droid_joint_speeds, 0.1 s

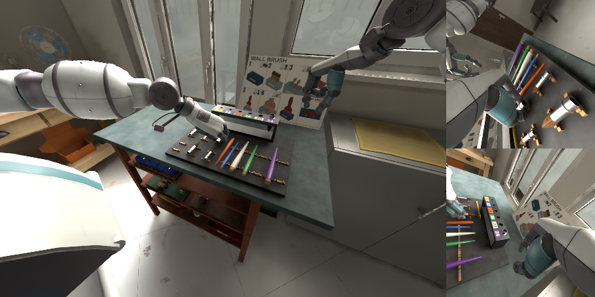R joints 131 16 -75 85 91 -69 4, 771 189 186, -1 0 -100, 41 91 0, 13, tips 22 34 153, 23 81 155, 8 55 93. L joints 105 105 -73 134 98 -34 -52, 559 417 37, 50 15 -85, -38 92 -5, 3, tips 22 -42 153, 24 -75 155, 9 -54 85. Torso joints 270. Camera 240 61 388, 53 55 -64, 72 -69 0

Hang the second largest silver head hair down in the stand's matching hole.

[0.00, 0.00, 0.00, 0.00, 0.00, 0.00, 0.00, 0.89, 0.000, 0.000, 0.000, 0.000, 0.000, 0.000, 0.000, 0.000, 0.000, 0.08, 0.00, 0.19, -0.04, 0.23, -0.19, 0.10, 1.00, 0.000, 0.000, 0.000, 0.003, 0.012, -0.003, 0.000, -0.001, -0.012, 0.000]
